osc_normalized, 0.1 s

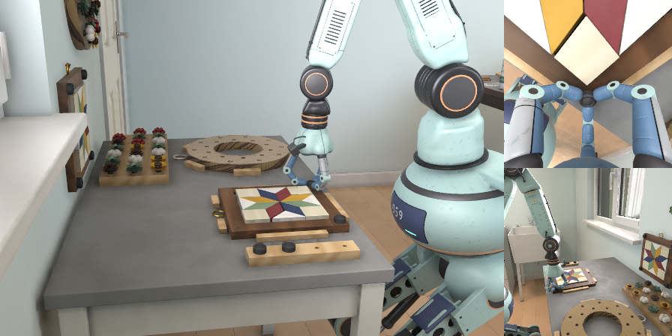R 252 -65 13, 0 0 -100, 16 -99 0, 19, tips 0 -18 129, 15 9 129, -16 9 129. Base. Camera 698 997 443, -26 -91 -32, -96 27 1

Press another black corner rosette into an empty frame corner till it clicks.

[0.002, -0.002, 0.020, 0.000, 0.000, 0.000, 0.94, 0.000, 0.000, 0.000, 0.000, 0.000, 0.000, 0.000, 0.000, 0.000, 0.000, 0.000, 0.000]
